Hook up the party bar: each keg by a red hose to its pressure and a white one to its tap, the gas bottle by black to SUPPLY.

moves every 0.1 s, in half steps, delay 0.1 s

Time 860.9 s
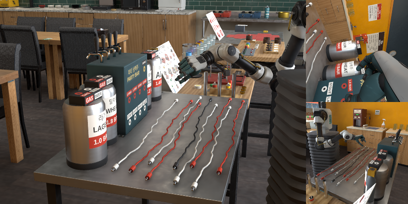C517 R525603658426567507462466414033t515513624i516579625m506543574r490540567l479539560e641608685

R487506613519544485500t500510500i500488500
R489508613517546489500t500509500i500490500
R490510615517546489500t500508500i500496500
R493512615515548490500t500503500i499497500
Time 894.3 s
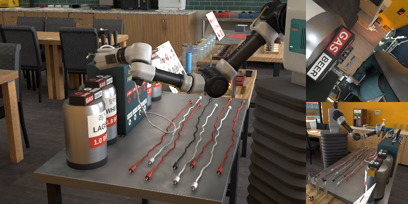C517 R445576626461511592410515460004t517533624i516559625m507545562r490543556l478542551e555594609

R519480456501496502500
R522476447500494500500
R527470433500492500500
R534462414500490500500
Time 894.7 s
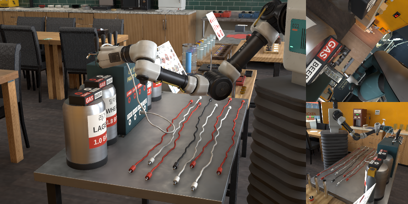C517 R450572615457511590411514456000t515536623i517554624m507545562r490543556l478542551e558595601

R536458403500488500500t500504499i500496499m500500501
R535458404498486501500t501503499i500497499r500500501
R524468428498488501500t500498502i499502502m499498512r500497510l501497509
R512482468t500499502
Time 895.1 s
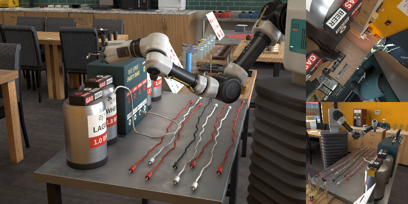C517 R456564595449511585416514448000t515538623i517552624m507544565r490542558l478541553e562594587

Rt500500502i500501502r500498508
Rt500503501i500497501
Rt500505500
Rt500503499
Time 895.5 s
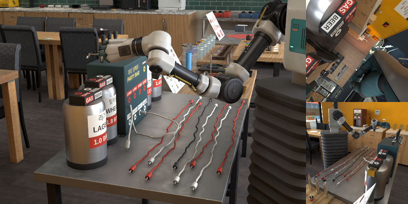C517 R456564595449512585416514447000t515539625i516552626m506543574r490540566l479539560e562594587

Rt501510497i502490497m500500499r500500499l500501499
Rt501506498i501494498m500500497r500500497l501500497
Rl501500497
Rt500504499i500498499m500500497r500500497l500500497
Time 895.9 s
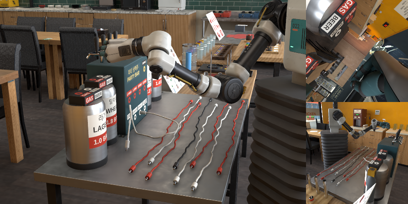C517 R456564595449512585416514447000t515539625i517550625m506543572r490540564l479539557e563594587

Rt500504499i500499500m500500499r500501499l500501499
Rt500504499i500501500m500500501r500501501l500500501
Rt500504499m500500502l500500502
Rt500505499i500499500
Rt500504499i501500500r500500501
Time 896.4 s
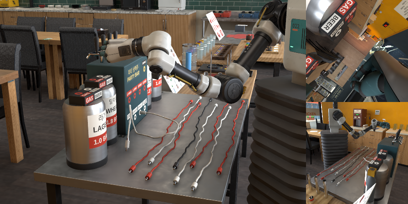C517 R456564595449512585416514447000t514539625i517550625m506543572r490541564l479539558e563594587

Ri500499500m500500501
R504498499t501506498i501495498m500500499r500500499
R512514499490500499500t501502499i500499499m501500500r500499500
R519538499480498499500t500493500i499507501m500500501r500500501l500500501
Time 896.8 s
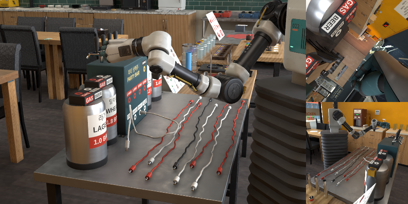C517 R456566595449514585416513447000t515541624i517552626m506543572r490540564l478539558e563595587

R532568500466496496500t500487500i498514500m500500502r500500502
R543594503455496494500t500487500
R545608503450498490500t500492500
R544616501449498489500
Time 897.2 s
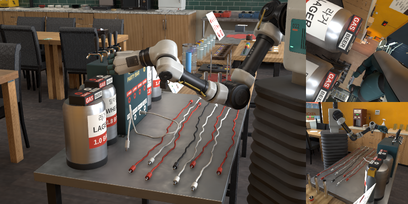C517 R464586595448541575418500443011t515528624i515565626m506543574r490540566l478539559e573603592

R538618499449498486500
R535618498453498484500
R533622499453498484500
R532620500454498485500t500501500
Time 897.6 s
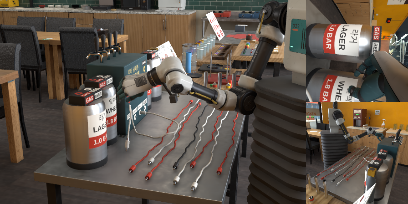C517 R471614594453570554418488444012t515527624i515566626m506543574r490540566l478539559e583610602

R532614508454498490500
R533604509460498498500
R524568508474496508500
R515530504486494514500
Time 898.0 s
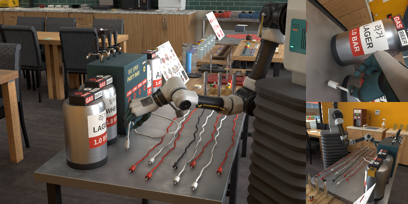C517 R477636595454583531419475447012t515528624i515566626m506543574r490540566l478539559e593615615

R506504501493496512500
hold
hold
hold
hold
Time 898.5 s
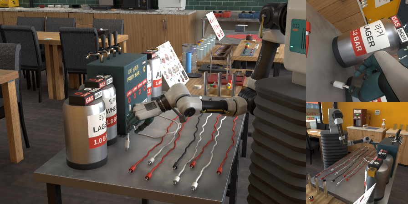C517 R478637595449581528421469447012t515528624i515566626m506543574r490540566l478539559e596615617

hold
R500498500
hold
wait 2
R501514494
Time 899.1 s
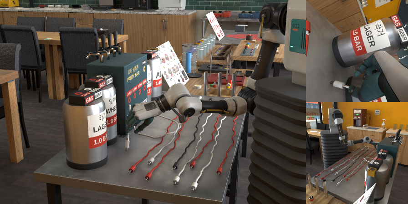C517 R477637596449581528421469447012t515528624i515566626m506543574r490540566l478539559e596615617

R498532494
R493544497498500501500
R488546503496498501500
R487536509
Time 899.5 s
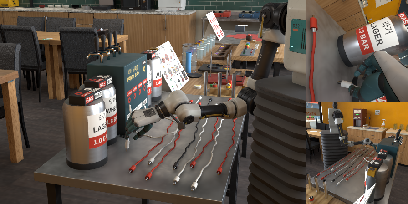C517 R476646595449582527422468447011t515528624i515566626m506543574r490540566l478539559e595615617

R488520511
R489510512
R492504510
R496498505
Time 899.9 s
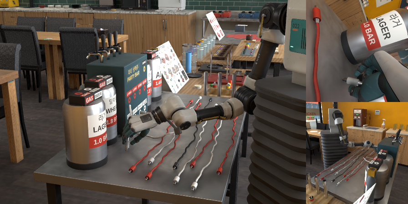C517 R473650598449582526422468447011t515528624i515566626m506543574r490540566l478539559e592614619

hold
hold
Rt500505500i500495500
hold
Rt500505500i500495500
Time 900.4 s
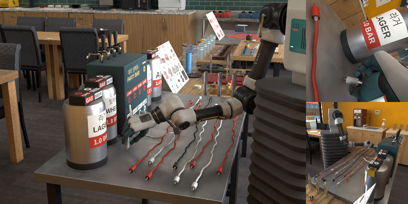C517 R473650598449582526422468447006t515531624i515562626m506543574r490540566l478539559e592614619

Rt500504500i501495500
Rt500501500i500498500
R502498499t501506498i501493497m500500499r500500499
Rt501512496i502487495m500500497r500500497l501500497
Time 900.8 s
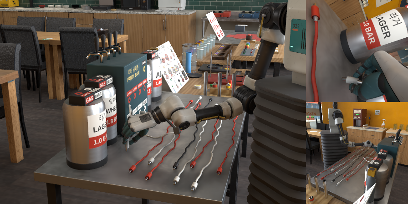C517 R473650598449582526422468447004t515533625i515560626m506543574r490540566l478539559e592614619

Rt502517494i503484494
R502496499m500500497r500500497
R502488499m500500497r500500497l501501498
R502480499i502484494m500500497l501501498
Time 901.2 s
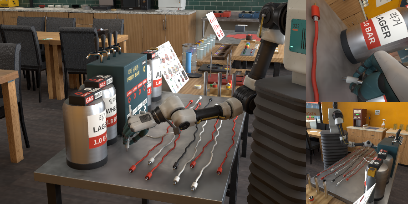C517 R473649598449582526422468447002t515534624i516559625m506544570r490540562l479540556e592614619

R502470499m500500497r500500497l500500498
R502466499m500500497l500500498
R502474499m500500497r500501497l500500498
hold
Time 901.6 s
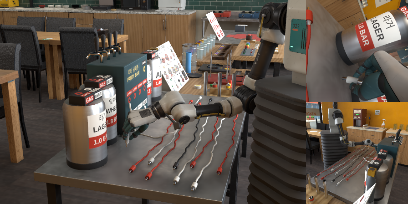C517 R473644598449582526422468447003t515534624i516559625m506544566r490540559l479540553e592614620

Rm500500497r500501498l500501498
hold
R502494499
R502476499503502501500m500501499r499501499l500501499
R499452498504504502500
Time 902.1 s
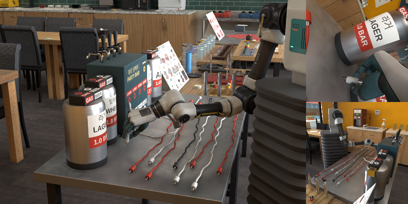C517 R473643598449582526422468447003t515534624i516559625m506544564r490541557l478541551e592614619

R493420497507506503500
R487396499511508502500
R484380501511510502500
R482376502511512502500
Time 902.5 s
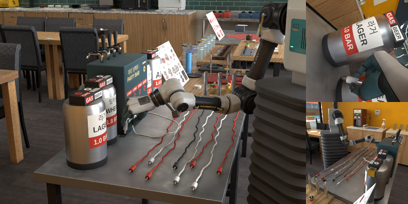C517 R470625598449579534420470449003t515534624i516559625m506545563r490542556l478542551e586613616

R482376505509512503500
R481378508509512503500
R479380512508512502500
R475380517508512502500
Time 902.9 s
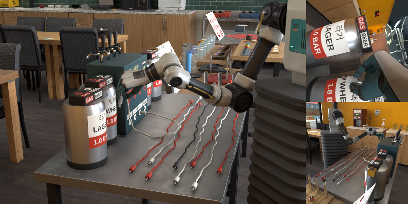C517 R466599600451576543416471454003t515534624i516559625m506545563r490542556l478542551e573607609

R470386527512512499500
R463400542517512496500
R449426561523512492500
R440454576527512487500
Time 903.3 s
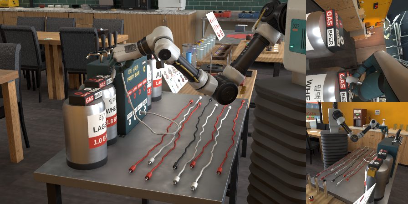C517 R458577608457572555412477459003t516534624i516559625m506545563r490542556l478542551e557595608

R442484582525512483500
R449502578520510484500
R463508559513506487500
R480506538509504492500
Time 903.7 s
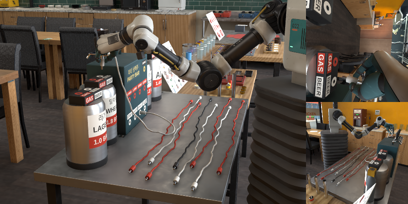C517 R446575626470566569407495464003t516534624i516559625m506545563r490542556l478542551e546585613

R492502517
hold
R503498498500498500500
hold
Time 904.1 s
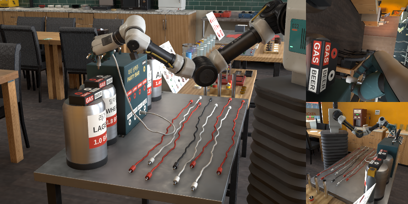C517 R444576630473565571406499466003t516534624i516559625m506545563r490542556l478542551e546584614

hold
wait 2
R504494499
R506494498
hold
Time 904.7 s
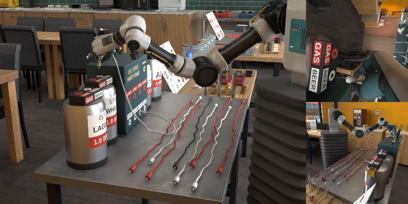C517 R444576630473565571406499465003t516534624i516559625m506545563r490542556l478542551e546584614

hold
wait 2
R502506499498500494500
R500518500496500491500
R501520502497500492500
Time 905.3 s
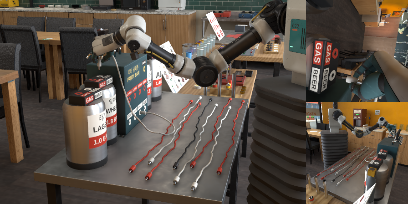C517 R444578630474566570406501465003t516534624i516559625m506545563r490542556l478542551e545584614

R503516501t500515495r500501499
R504512499
R503510498
R502508499500500500500
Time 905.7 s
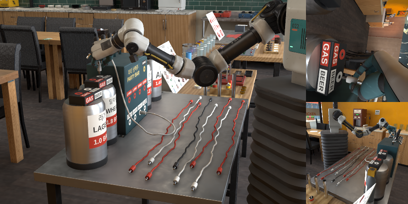C517 R444582630476568570406503465003t516534624i516559625m506545563r490543556l478542551e546585615

R502506499
R504504499
R504502499
hold
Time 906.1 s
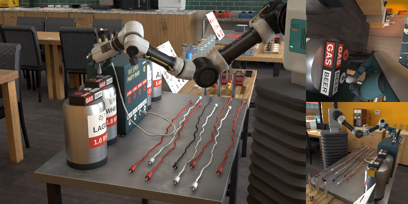C517 R444584630476568570406503465003t515534624i516559625m506545563r490543556l478542551e547585615

hold
R503504501498500501500t500517494i503482493
R506508501498500504500
R506510501497500507500t501517494
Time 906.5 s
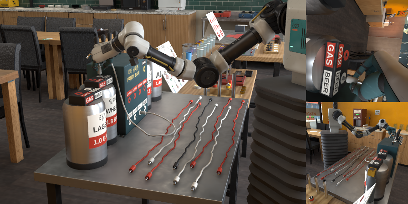C517 R444584630475568569406502465003t514534624i516559625m506545563r490543556l478542551e547586615

R506512501497500507500
R506516501499500506500
R507518503498500504500t504517494
R504516502
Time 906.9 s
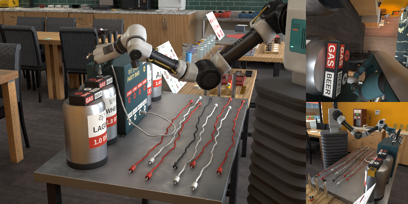C517 R445586630471567568406496465002t512535623i516560625m506545563r490543556l478542551e550589617

hold
R500500500503500493500
R499494498504500488500t506517494
R499494498503500491500
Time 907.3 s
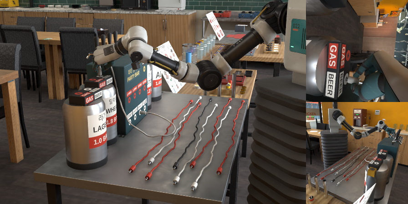C517 R445586630473567569406498465002t513535624i516560625m506545563r490543556l478542551e548587616

hold
hold
Rt503513496i502486496
Rt501504499i501495499
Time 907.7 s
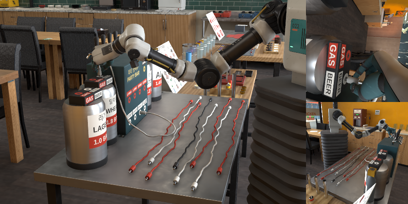C517 R444586630475568569406501465003t514535624i516559625m506545563r490543556l478542551e548587616

Rt500499500i500501500
Rt500497500i500503500
hold
R502496499
R502494499
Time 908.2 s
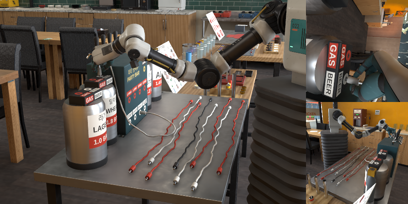C517 R444586630475568569406501465007t513531624i516563626m506545563r490543556l478542551e548587616

R503484498497500507500t501499500m500498503r500499504l500499503
R504474499495500513500
R506472501496500515500r500499502l501499502
R506474501496500512500m500500502r500500502l501499502
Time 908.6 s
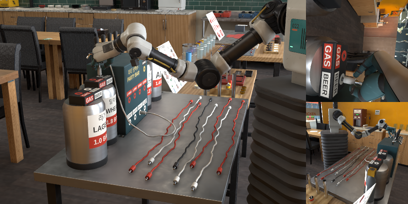C517 R444582630470567567407493465007t514530624i516563626m507543566r490542559l478541553e549588617

R503482501m500500502r500500503l501499504
R502492499499500503500i500501500m500502505r500500504
Rm500501505l500499504
R503496498r500500502
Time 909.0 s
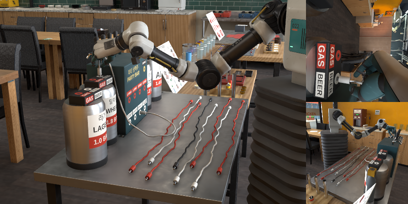C517 R444581630468567567407490465008t514531624i516564626m507544570r490542563l479540557e549588618

R504496499m500500502r500500502
R502496503t501499501m500500502
R499498506r500499501l501500501
Rm500500502r500499501
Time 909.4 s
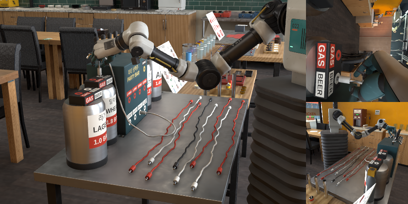C517 R444581631468567567407490465009t515530625i516564626m507544573r490541565l478539559e549588618

R501496502
Rr500499501
Rt500506500i500494500
hold
Rt500506500i501493500
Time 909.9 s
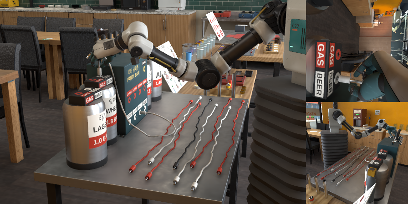C517 R444581631468567567407490465005t515532625i516561626m507544574r490540566l479539560e549588619

Rt500506500i501493500
Rt500506500i501494500
Rt500502499i500495499
R503498498t500510497i501489497m500500499r500500499l500500499
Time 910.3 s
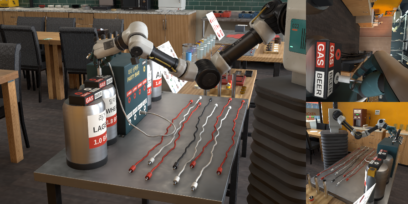C517 R444581631468567567407490465000t515537626i516556627m507544574r490540566l479539560e549588619

R505500497t501516494i502484494m500500497r500500497l500500497
R507500496t502521493i504480492
Rt502521493i504480492m500500497r500500497l501500497
R503504498t502521493i504480492m500500497r500500497l501501497
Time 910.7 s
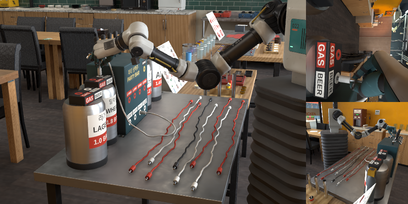C517 R444581631467567567407490465000t515538625i516554626m507544571r490540563l479539557e549588618

R504514499m500500497
R506522501m500500497r500500497l500500498
R507530503m500500497r500501497l500500498
R505536504
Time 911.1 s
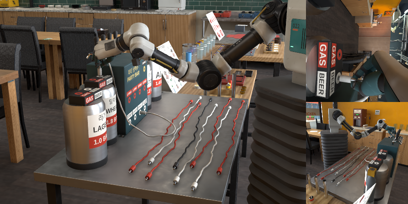C517 R445582631467566567407489465000t512540624i516555627m507544568r490540560l479540554e550590619

R505540504t505518493m500500497r500501498l500501498
R505542504
hold
R501534502i504476491m500501498r500501499l500501499
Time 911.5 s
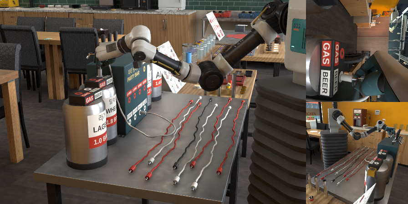C517 R445583631465566567407487465000t512543623i516557627m507544565r490541557l478541552e551591620

hold
hold
Rr499501499
hold
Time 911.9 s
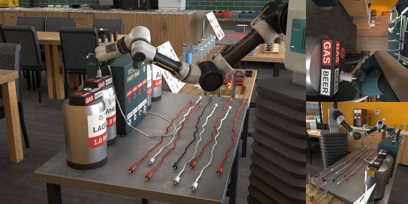C517 R444583631465566567408486465000t513544623i517558627m507545563r490542557l478541551e551591620

hold
hold
hold
hold
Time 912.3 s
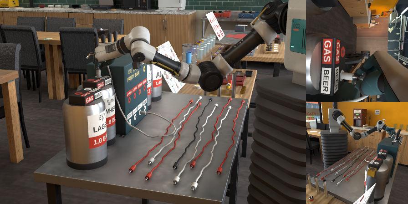C517 R444584630465566566408486464000t513546622i517560628m507545563r490542556l478542551e551591620

hold
R510530508i503473490r500501500
R510522508
R509512506
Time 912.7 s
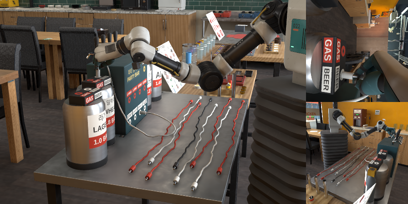C517 R444584630465566566408487464000t512548622i515560628m507545563r490543556l478542551e551591620

R509500506
R509492506t504510496
R509492506501502497500t504504498i504480493m500500502r500499502l500500501
Rt502492501i501494497m500499504r500497504l501498505
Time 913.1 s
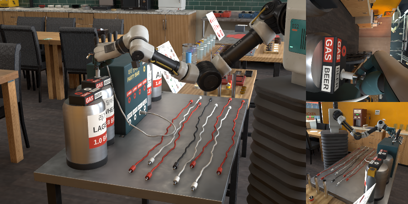C517 R444584630467568566407489465000t513548622i515559627m507545563r490543556l478542551e550590619

Rt502484502i500504498m500497508r500498508
Rt500483503i498505498m499499509r500499507l501498506
Ri499501498
Rm500501504r500500502l500500502
